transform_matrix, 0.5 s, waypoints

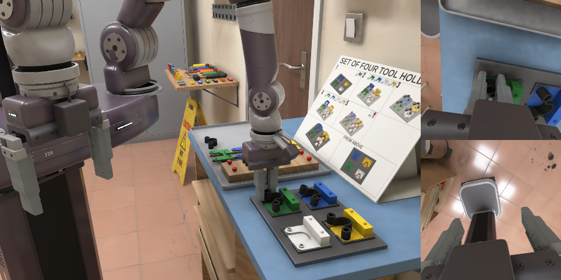R 312 -159 229, 0 0 -100, 0 -100 0, 94. L 375 262 31, 1 0 -100, 64 77 1, 17. Base. Camera 706 -377 444, -56 74 -37, 81 59 -4
right matrix: 1.000 0.000 -0.002 0.312 0.000 -1.000 0.000 -0.159 -0.002 0.000 -1.000 0.229; gripper: 0.094
left matrix: -0.770 0.638 0.008 0.375 0.638 0.770 0.003 0.262 -0.004 0.008 -1.000 0.031; gripper: 0.017
base: 0.000 0.000 0.000

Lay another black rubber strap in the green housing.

right matrix: 1.000 0.000 -0.001 0.312 0.000 -1.000 -0.001 -0.159 -0.001 0.001 -1.000 0.229
left matrix: -0.762 0.648 0.007 0.375 0.648 0.762 0.003 0.263 -0.003 0.007 -1.000 0.026; gripper: 0.016
